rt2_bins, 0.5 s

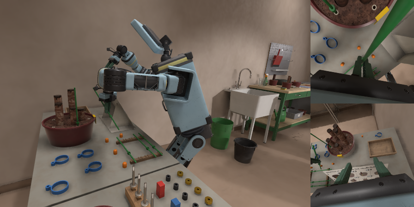R 563 -262 1205, 52 37 -77, 57 -82 0, 64. L 453 140 968, 9 -5 -99, -43 -90 0, 7. Base. Camera 156 1167 1301, 0 -97 -25, -100 -1 4

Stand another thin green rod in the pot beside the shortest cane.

0 128 128 128 128 128 128 106 177 99 166 102 74 172 255 128 128 128
